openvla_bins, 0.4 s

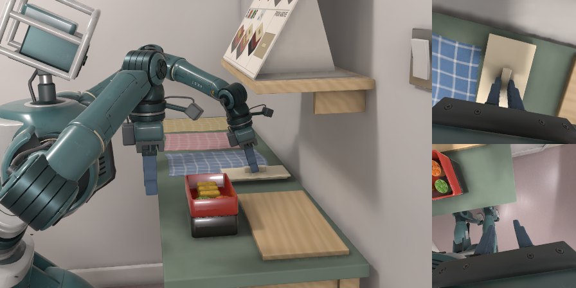R -118 72 1024, 2 97 24, 17 24 -96, 40. L 104 63 1571, 29 92 27, 11 24 -96, 15. Base. Camera 1281, -2 -97 -24

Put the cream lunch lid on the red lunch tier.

128 128 128 128 128 128 93 96 116 119 129 149 134 22 128 128 128
